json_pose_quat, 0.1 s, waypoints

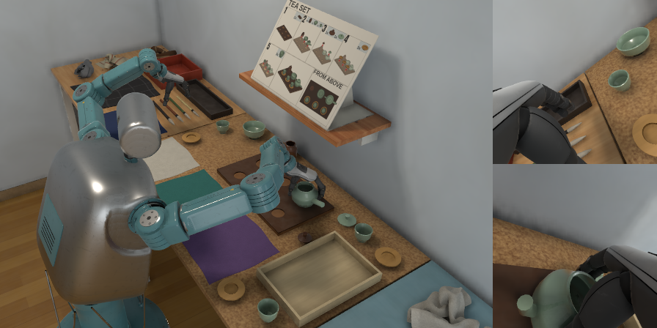R 724 -221 52, 8 -6 -100, 73 -68 10, 85, tips 16 -9 124, 21 92 126, 4 91 125. L 560 439 172, 0 0 -100, -98 -17 0, 96, tips 15 12 123, 21 -106 124, 4 -106 125. Base. Camera -154 -1162 1098, 45 67 -59, 84 -55 1
{"right": {"position": [0.724, -0.221, 0.052], "rotation": [0.042, 0.916, 0.399, 0.023], "gripper": 0.085, "thumb": [0.016, -0.009, 0.124], "index": [0.021, 0.092, 0.126], "middle": [0.004, 0.091, 0.125]}, "left": {"position": [0.560, 0.439, 0.172], "rotation": [0.001, 0.766, -0.643, -0.001], "gripper": 0.096, "thumb": [0.015, 0.012, 0.123], "index": [0.021, -0.106, 0.124], "middle": [0.004, -0.106, 0.125]}, "base": [0.000, 0.000, 0.000]}

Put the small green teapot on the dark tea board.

{"right": {"rotation": [0.044, 0.915, 0.400, 0.022], "gripper": 0.073, "thumb": [0.015, -0.009, 0.124], "index": [0.021, 0.093, 0.126], "middle": [0.004, 0.092, 0.125]}, "left": {"rotation": [0.000, 0.764, -0.646, -0.001]}}
